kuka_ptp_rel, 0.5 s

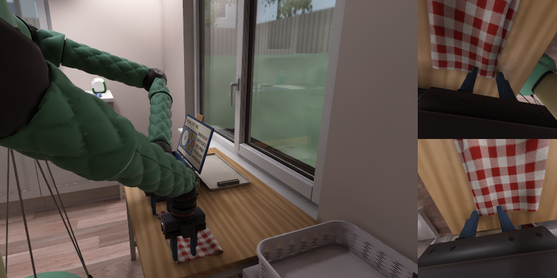R joints 74 65 -116 113 65 -57 -40, 572 -404 22, 0 0 -100, 99 11 0, 42. L joints 74 9 -115 101 67 -67 16, 544 -160 22, -1 0 -100, -99 -11 1, 42. Torso joints 722. Base. Camera 447 -1022 531, 29 92 -28, 95 -30 0

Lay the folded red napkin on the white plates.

R: PTP_REL {A1 5.61, A2 5.78, A3 0.45, A4 3.04, A5 4.74, A6 -3.74, A7 -5.76}
R: GRIP(59.7)
L: PTP_REL {A1 -0.04, A2 -1.04, A3 4.02, A4 -1.17, A5 1.60, A6 -3.47, A7 17.66}
L: GRIP(50.1)
